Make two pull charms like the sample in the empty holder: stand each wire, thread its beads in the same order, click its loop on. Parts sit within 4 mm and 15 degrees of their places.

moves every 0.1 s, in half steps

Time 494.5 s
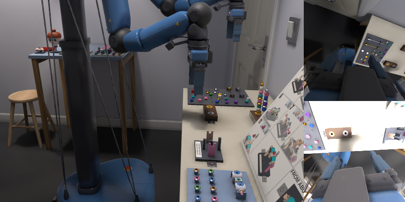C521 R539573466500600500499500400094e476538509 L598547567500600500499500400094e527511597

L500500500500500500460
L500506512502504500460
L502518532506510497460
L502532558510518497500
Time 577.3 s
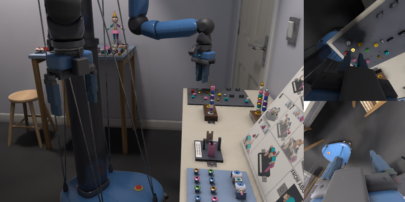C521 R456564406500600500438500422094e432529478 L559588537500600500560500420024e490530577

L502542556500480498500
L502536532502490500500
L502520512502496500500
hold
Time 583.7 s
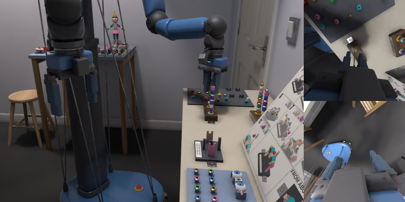C521 R456564406500600500438500422094e432529478 L557584488500600501567500426024e511526552

L512418514500512500500
L524442527500522500500
L540474543500538500500
L554500555500552500500
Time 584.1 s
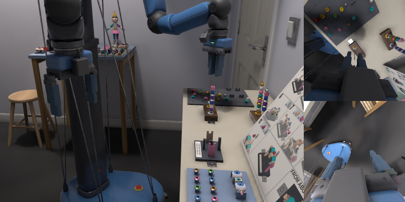C521 R456564406500600500438500422094e432529478 L563568493500600500554500416020e512526553

L555522559500558500500
L550538556500560500500
L543552549502562500500
L538562541502562500500
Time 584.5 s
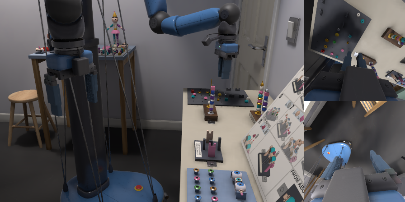C521 R456564406500600500438500422094e432529478 L574576505500600500511500401020e514527558

L533570534500560500500
L528574528500556498500
L519566520500540498500
L510552511500522498500
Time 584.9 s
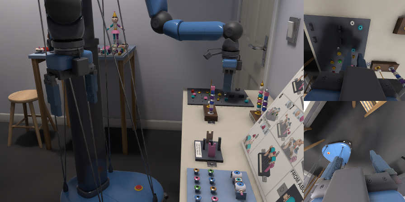C521 R456564406500600500438500422094e432529478 L580591512500600500472500404020e516527559

L503528506500510500500
L500508502
hold
hold
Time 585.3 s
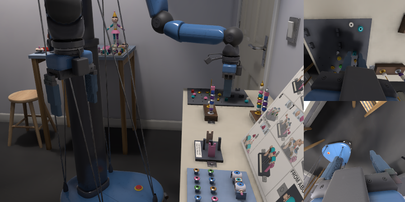C521 R456564406500600500438500422094e432529478 L580595512500600500468500405020e516526559

L498510500
L498522500500502498500
L500526498
L500522498500502500500
